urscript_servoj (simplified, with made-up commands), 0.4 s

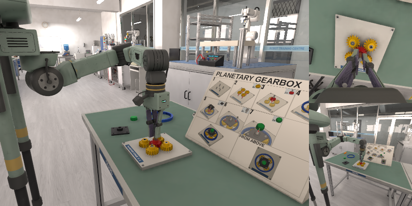R joints -14 104 87 115 76 86 69, 541 -308 70, 0 0 -100, 18 -98 0, 9. Torso joints 618. Base. Camera 233 -858 354, 47 84 -27, 87 -49 0
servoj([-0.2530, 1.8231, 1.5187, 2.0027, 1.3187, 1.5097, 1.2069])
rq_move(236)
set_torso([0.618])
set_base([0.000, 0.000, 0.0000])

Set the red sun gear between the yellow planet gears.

servoj([-0.2523, 1.8169, 1.5287, 2.0068, 1.3294, 1.5022, 1.2039])
rq_move(240)
set_base([0.000, 0.000, 0.0001])
